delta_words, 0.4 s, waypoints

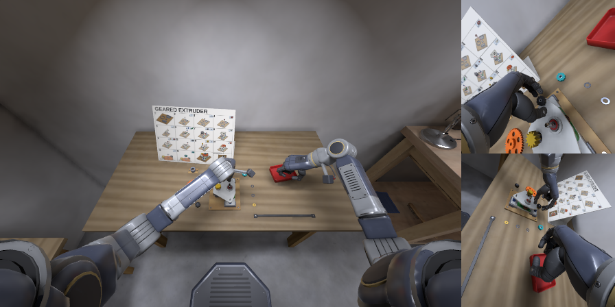R 249 607 370, -1 100 0, -94 -1 33, 11, tips 17 28 106, 17 66 108, 7 44 74, -10 40 66, -22 39 60. L -3 657 414, -1 100 0, -14 0 -99, 31, tips 15 -24 125, 24 -69 125, 6 -70 126, -10 -41 65, -22 -40 58. Base. Head 0 50. Camera 733, 0 77 64, 100 0 0

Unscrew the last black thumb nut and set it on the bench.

R right 0 close 1t500500500i500500500m500500500r500500500l500500500 L right 1 away 1 cw 46 close 1t500500500i500500500m500500500r500501501l500501501 B500500500
